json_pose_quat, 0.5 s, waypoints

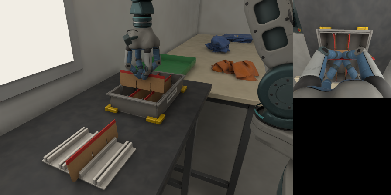R 618 -102 126, 0 0 -100, 80 -60 0, 5, tips 0 -12 152, 11 0 152, 0 11 152, -11 0 151. Camera 260 426 357, 49 -75 -44, -84 -54 -1
{"arm": {"position": [0.618, -0.102, 0.126], "rotation": [0.001, 0.895, 0.446, 0.001], "gripper": 0.005, "thumb": [0.000, -0.012, 0.152], "index": [0.011, 0.000, 0.152], "middle": [0.000, 0.011, 0.152], "ring": [-0.011, 0.000, 0.151]}}

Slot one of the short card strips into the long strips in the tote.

{"arm": {"position": [0.617, -0.102, 0.058], "gripper": 0.000, "thumb": [0.000, -0.003, 0.147], "index": [-0.011, 0.003, 0.136], "middle": [0.001, -0.011, 0.136], "ring": [0.009, 0.003, 0.137]}}
